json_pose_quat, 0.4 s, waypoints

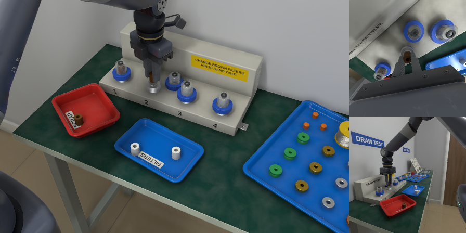R 617 9 84, 0 0 -100, -20 -98 0, 19. Base. Camera -19 -460 722, 60 37 -71, 53 -85 0
{"arm": {"position": [0.617, 0.009, 0.084], "rotation": [0.001, -0.995, 0.102, -0.001], "gripper": 0.019}, "base": [0.000, 0.000, 0.000]}

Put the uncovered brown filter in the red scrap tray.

{"arm": {"position": [0.594, 0.024, 0.123], "rotation": [0.001, -0.996, 0.090, -0.002], "gripper": 0.016}}
